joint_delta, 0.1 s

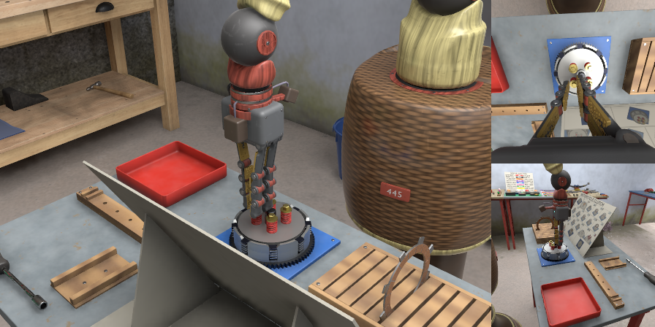R joints 17 11 36 103 0 28 -7, 487 -137 95, 0 0 -100, 18 98 0, 16. Torso joints 269. Camera 1154 331 620, -71 -51 -49, -57 82 -3

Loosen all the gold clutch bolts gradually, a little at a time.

R499500499499499502501501
